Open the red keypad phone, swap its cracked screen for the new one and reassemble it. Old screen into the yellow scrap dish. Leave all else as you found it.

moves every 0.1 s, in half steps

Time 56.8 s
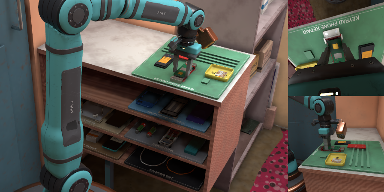C532 R543720653494600501413495548041

R498508499
R501508498
R504506500
R504504500500500493500
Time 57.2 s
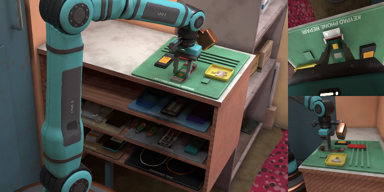C532 R544722653494600501413495548041

R502504501500500488500
R498502499500500488500
hold
hold
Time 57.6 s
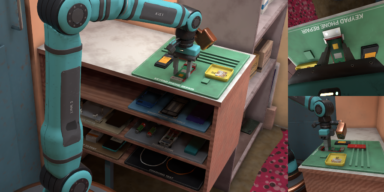C532 R544722653500600500412499548041

hold
R498498499500500500508
R498496499
R498486499
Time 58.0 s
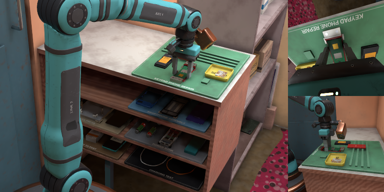C532 R544722653500600500412499548049

R499472502500500500516
R503466515
R507464536
R516472569
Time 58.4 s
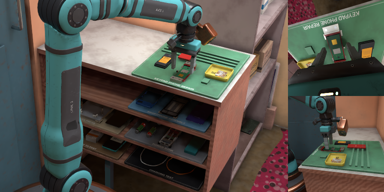C532 R545717657500600500412500548065

R521478597
R527484619
R530488630
R530492630
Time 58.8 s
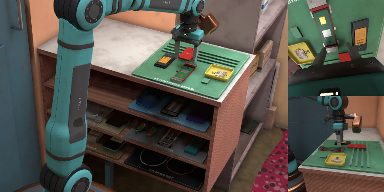C532 R549715675500600500412500548065

R527496622
R523500605
R518502586
R512506564
